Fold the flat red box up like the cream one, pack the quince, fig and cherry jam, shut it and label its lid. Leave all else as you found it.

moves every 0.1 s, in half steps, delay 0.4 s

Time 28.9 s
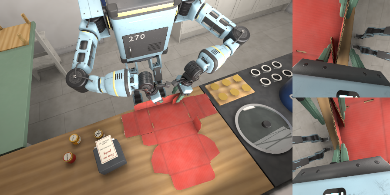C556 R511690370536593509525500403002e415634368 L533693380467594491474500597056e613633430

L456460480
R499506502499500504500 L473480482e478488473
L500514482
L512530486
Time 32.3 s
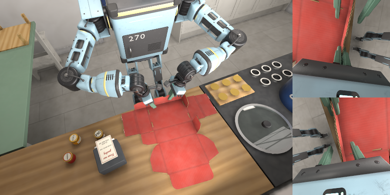C556 R496692369532594509526501403055e402633370 L524689374467594491475501597002e606633422

R556502432
R575500459
R585500497
R583502530e564504484
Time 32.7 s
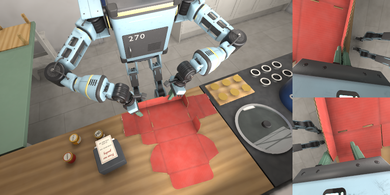C556 R481694355532594509526500403055e391630374 L524689374467594490474501597002e606633422

R566502552
R543500551
R518500529
R494496495
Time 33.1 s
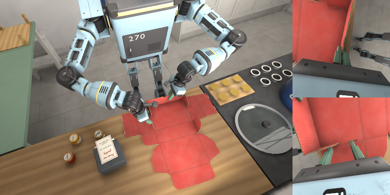C556 R495694347531595509526501403055e407632369 L524689374467594490474501596002e606633422

R461488456
R437478429503504500500
R428466424507514501500
R437462429513530501500
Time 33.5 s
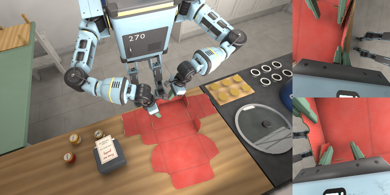C556 R506694356531595509526500403055e414633367 L524689374467594491474501597002e606633422

R457472439521550503500
R479484450529564504500e504488495
R494490455530570502500e511490494
R497492458530572502500
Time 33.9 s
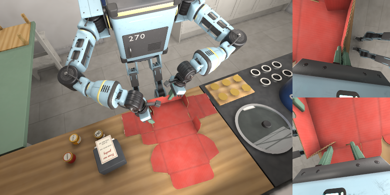C556 R494689343532594510521503402055e407630368 L524689374467594491474501597002e606633422

R497494461531572503500
R497494461531572503500
R497494461529572504500
R497494461529570504500 L500500500500502503500
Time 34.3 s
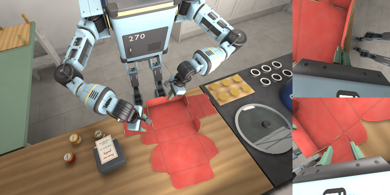C556 R488685331535593513476522405055e406627367 L524689374467594491474501597002e606633422

R499492459529566504500e517492493 L503494500498502511500
R500508466524554503500e518496494 L507488501496500520500
R506546484513530501500e520518501 L509484502494500522500
R516566500 L507488501494500519500
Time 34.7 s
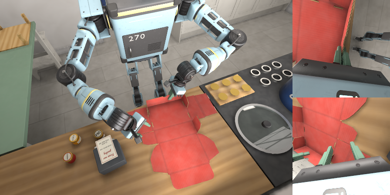C556 R487683322540591514431540439055e409627367 L524689374467594491474501597002e606633422

R535544509 L503494500
R546504511499500502500 L498500499502500501500
R548472512498500506500 L496508499502500491500
R551460515 L491514498503500484500
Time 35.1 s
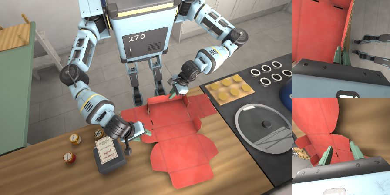C556 R488687316544589513414546477055e413628366 L525687375458590489475500597002e610633426

R565460519497500503500 L489514498503502484500
R572476520499500502500 L491512498503502487500
R576498519e558494497 L496508499502502491500
R574522519e561504503
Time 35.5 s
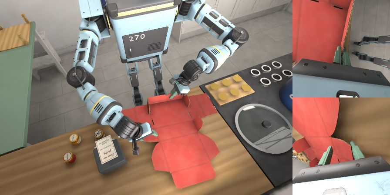C556 R496690318542590512413544477056e420630366 L526687375458590488474500596002e610633427

R558542516
R538546512
R517528504
R493500496495500509500
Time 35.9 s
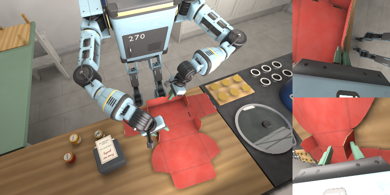C556 R511685322541591511412542477055e430627365 L524689374467594490474501596002e606633422

R458476482488500532500
R431468467481502550500
R422480459474502554500 L500502500
R431494461475502544500
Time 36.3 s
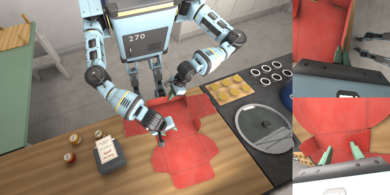C556 R520693325541591512412542477055e439630366 L524689374467594490474501597002e606633422

R463498476486500522500
R491500492496500507500
R500500500
hold
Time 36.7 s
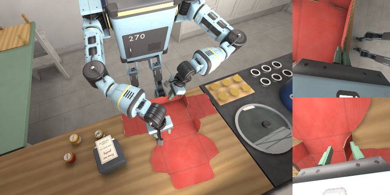C556 R508688319511599498404510474055e440622364 L524689374467594490474501597002e606633422

hold
R500500500500500500460
R500500500500500500460
R500500500500500500460
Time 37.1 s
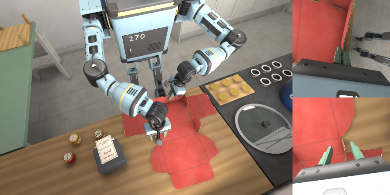C556 R503688316500600492403498474055e441620364 L524689374467594491474501597002e606633422

R500500500500500500460
hold
hold
hold
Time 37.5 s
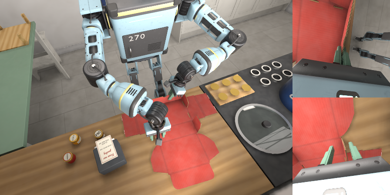C556 R503688316500600491403498474040e441620364 L524689374467594491474501597002e606633422

hold
R500498506498500499500e490490496
R495492515494500498500
R491484526490500494500
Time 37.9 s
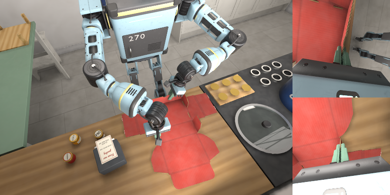C556 R503688315500600491403498474002e441620364 L524689374467594491474501597002e606633422

R488480538485500493500
R488482550482498493500
R491486559484496494500
R493494563487494494500
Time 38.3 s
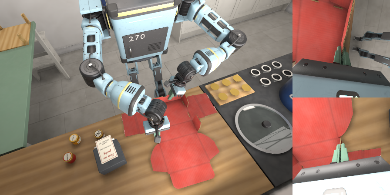C556 R502686317501599487403497476002e438618363 L524689375467594492475500597002e606633422

R493504566485492495500
R493512566485492495500e468502504
R492522564485494495500e476508503
R493534560490494496500
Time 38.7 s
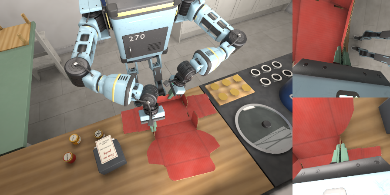C556 R498683324505595468402498478002e424615362 L524689376467594493477499597002e606633422

R494546553496492499500
R496554541502492501500
R498560530
R499554520
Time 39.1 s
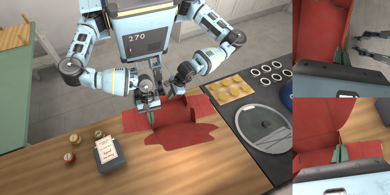C556 R496683335510587451402499478003e417615363 L524689376466594494477498597002e606633422

R498534509
R499518502
hold
R501514498
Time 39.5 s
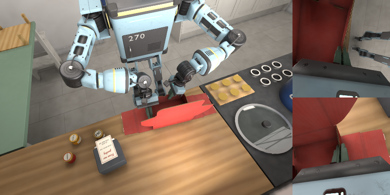C556 R495689342513584447403500477002e415620364 L524689375467594492475499597003e606633422

hold
hold
L500502497500500500500
hold
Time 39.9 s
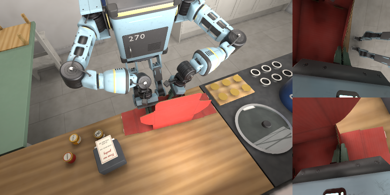C556 R495690343513585448403499476002e415621364 L524689375467594492475499597002e606633421

hold
hold
L501500498
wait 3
L500500497500500500533
hold
hold
L501502498
hold
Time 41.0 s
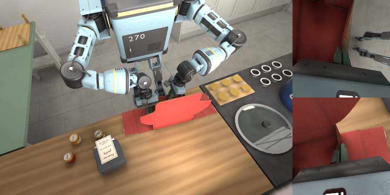C556 R495690343512585449403499476002e415621364 L524689375467594492475500597002e606633422

hold
L504496498
L513474498
L521448497497494500500
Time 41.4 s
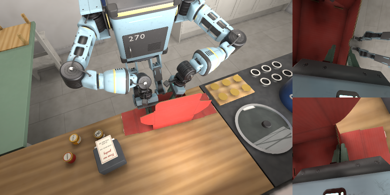C556 R495690343512585449403499476002e415621364 L524689375467594492475500597035e606633422

L535438496495472503500
L545444494492448506500
L546466490491426508500
L543488487488410511500
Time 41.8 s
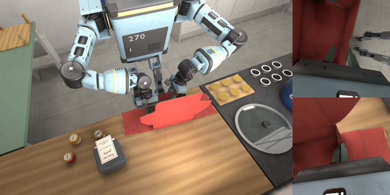C556 R495690342512585449403500476002e415621364 L525685375467594491475500597035e607632422

L540500484485404511500
L540502484485404511500e499524513
L540502482485402511500
L538506480485406511500
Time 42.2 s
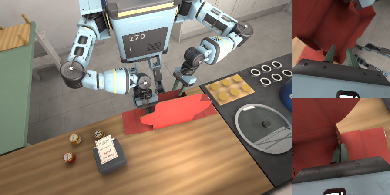C556 R495690342512585449403500476002e415621364 L535675374472591470435505576035e614628429

L535530478488422508500
L529556472492444506500
L519578469496470505500e480536501
L511586469e486528504
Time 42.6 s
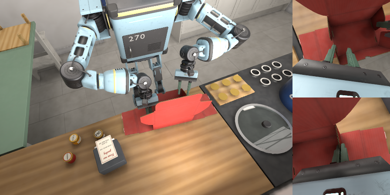C556 R495690342513585449403500476002e415621364 L544675371497585447401504512035e615634433

L507562464e486518498
L506530460e487506491
L505512454500500500500e486498485
L505514457e486500485
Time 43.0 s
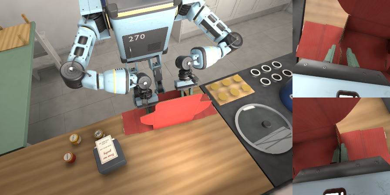C556 R495690342513585449403500476002e415621364 L549688365513582444403500477035e610643432

L504510474e492502491
L501504490
hold
hold
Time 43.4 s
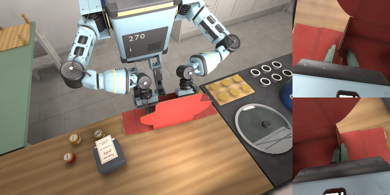C556 R495690342513585449403500476002e415621364 L551695356513582445403500477035e607645431

L501502498498500499464
hold
hold
hold
hold
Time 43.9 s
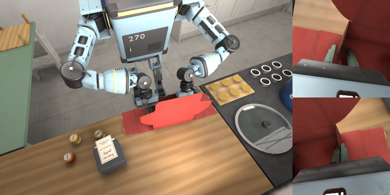C556 R495690342513585449403500476002e415621364 L551695354513582444403500477035e606646429

hold
hold
hold
hold
hold
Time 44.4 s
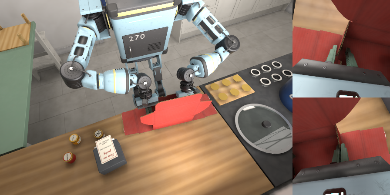C556 R495690342513585449403500476002e415621364 L551695354514582444403500477021e606646429

hold
hold
R501502498500500500500
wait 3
R500502500500500500510
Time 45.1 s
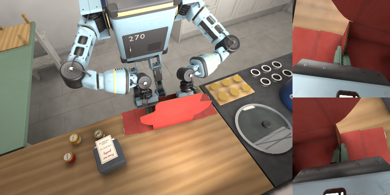C556 R495690342513585449403500476002e415621364 L551695354514582444403501476002e606646429

R500502500500500500508
hold
hold
R500500500
R495484512503498503500
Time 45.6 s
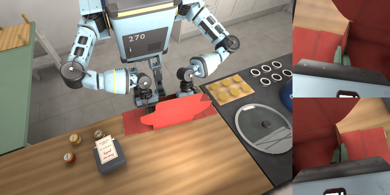C556 R495690342513585449403500476006e415621364 L551695354514582444403501476002e606646429

R491462529
R475442534510496498500
R454432532522490493500e422452514
R430444511535482488500e386454531
R416470490547476482500e370472549
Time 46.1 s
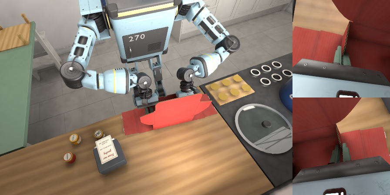C556 R495689343512585449403499475010e415621364 L551695354514582444403501477002e606646429

R406490477552476479500 L500504500499500504500
R403492469551480475500 L500502500498500511500
R400502469548486475500 L501502498497500519500
R400524469538506480500 L503502500496500523500
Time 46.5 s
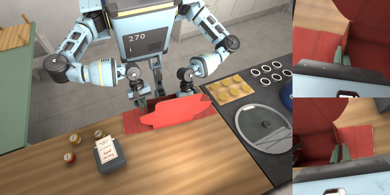C556 R485675349520591464405508469010e399612367 L551695354514582444403500477002e606645429

R409550471527524487500 L503500500494500522500
R445576484517520493500e484524518 L502500501497500513500
R487584497507510498500
R532550506
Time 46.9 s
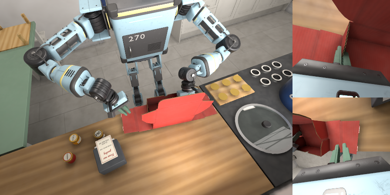C556 R464674343538592503414537464010e377612379 L551695354508582443403493477002e608646432

R558504513 L501502498501500498500
R565458514 L500502500502500491500
R566432515 L496502499503500484500
R575428517e531470471 L487504499504502483500
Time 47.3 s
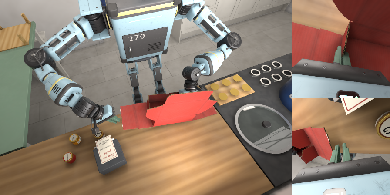C556 R451688339545589511414546481010e373618383 L551695354500581441404483477002e610646436

R578434517 L496504499503500481500
R585446518 L500504500502500486500
R586458519
R575476517
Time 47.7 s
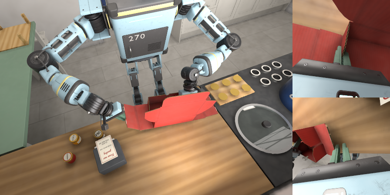C556 R464682342545589510413546481009e378617379 L552695354506582442403491477002e608646433

R553490512
R530496505
hold
hold
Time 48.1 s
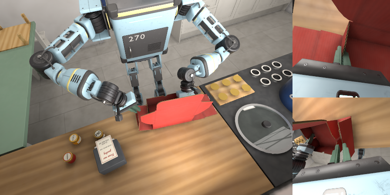C556 R482670346545589511413546481010e388612372 L551695354512582444403499477002e606646430

hold
hold
R480508523489502509500e483480507
R458516548476504522500
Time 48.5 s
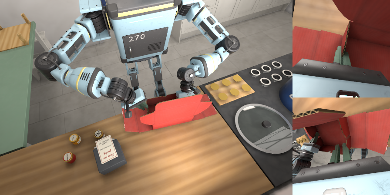C556 R490669348545589511413546481010e394612369 L551695354513582444403500477002e606646430

R445530569464506529500
R442544576456508533500
R452552564452510527500
R468558546450510521500
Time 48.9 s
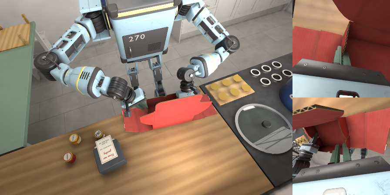C556 R488669350542590507412543480010e392610370 L551695354513582444403500477002e606646430

R478558534449508514500
R490548518445506505500e554558483 L502504501498500509500
R496542505443506498500e559562487 L502504501496500517500
R500536500444504494500e554572496 L502504501496500523500
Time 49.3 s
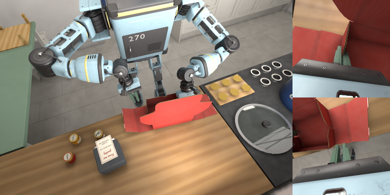C556 R476678365521595476404515476010e390609371 L551695354513582444403500477002e606646430

R503532497448502492500 L504504501496500526500
R501522496461502493500 L503502503497500521500
R501510498481500497500e509536508 L502502501
Re499512504
